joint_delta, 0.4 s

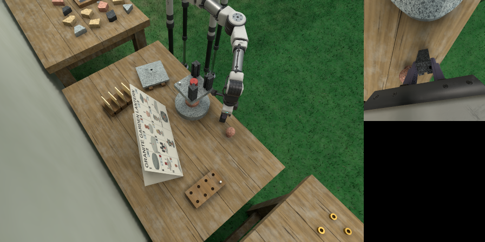R joints -74 84 95 61 -87 -84 95, 715 441 84, -1 -1 -100, -99 -13 1, 32. Torso joints 630. Base. Camera 1306 448 1042, -42 -18 -89, -40 92 0

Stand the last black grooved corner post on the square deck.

R488569467538455439492468 T497
